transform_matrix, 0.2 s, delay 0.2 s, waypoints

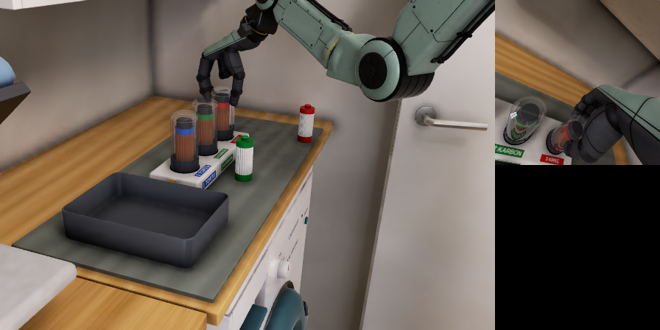R 743 -126 149, 1 -1 -100, 99 11 0, 47, tips 20 20 149, 32 85 150, 9 86 150, -14 51 67. Camera -35 692 474, 59 -70 -41, -75 -66 4
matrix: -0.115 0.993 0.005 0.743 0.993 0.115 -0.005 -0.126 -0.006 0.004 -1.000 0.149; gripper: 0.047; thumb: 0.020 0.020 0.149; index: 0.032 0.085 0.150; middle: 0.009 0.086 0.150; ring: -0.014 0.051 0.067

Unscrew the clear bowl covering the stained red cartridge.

matrix: -0.400 0.917 0.006 0.741 0.917 0.400 0.005 -0.129 0.002 0.007 -1.000 0.149; gripper: 0.032; thumb: 0.021 0.063 0.136; index: 0.028 0.062 0.143; middle: 0.008 0.064 0.142; ring: -0.014 0.051 0.068
